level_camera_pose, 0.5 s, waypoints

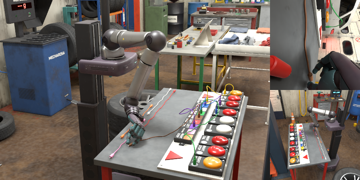R -34 747 1401, -44 64 -63, 74 -14 -66, 12, tips 15 28 124, 15 66 125, 6 44 74, -10 40 66, -21 39 59. Base. Camera 764, -1 33 94, 100 2 0
R492687600456564437574486434012t500500500i500500500m500500500r500500500l500500500 B500500500

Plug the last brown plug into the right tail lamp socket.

R492689600456564437574486434006t500505500i500496500 B499500500
